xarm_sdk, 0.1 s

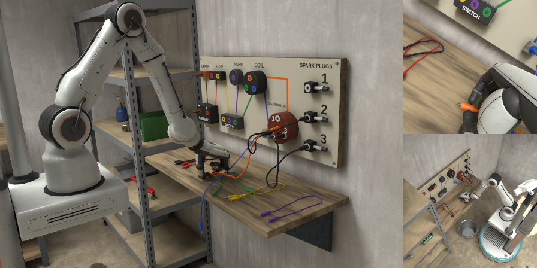R 615 121 764, 9 14 -99, 99 4 10, 7, tips 24 46 155, 25 86 157, 9 62 105, -14 57 94, -30 55 85. Base. Camera -118 -1049 1315, 49 83 -26, 85 -52 -7
arm.set_servo_cartesian([615.2, 121.2, 763.5, 174.1, -7.7, 93.2])
arm.set_gripper_position(42)
arm.move_thumb(24.4, 46.2, 154.5)
arm.move_index(25.4, 86.4, 156.9)
arm.move_middle(9.0, 61.9, 105.2)
arm.move_ring(-14.0, 57.5, 94.0)
arm.move_little(-30.5, 55.3, 84.7)
base.move(0.0, 0.0, 0.0)

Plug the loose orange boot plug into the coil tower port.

arm.set_servo_cartesian([615.3, 121.1, 763.5, 174.1, -7.7, 93.3])
arm.set_gripper_position(15)
arm.move_thumb(24.4, 48.3, 154.8)
arm.move_index(25.4, 81.3, 157.0)
arm.move_middle(8.8, 62.3, 105.0)
arm.move_ring(-14.1, 57.3, 94.0)
arm.move_little(-29.5, 55.3, 84.2)
base.move(0.2, 0.0, 0.0)
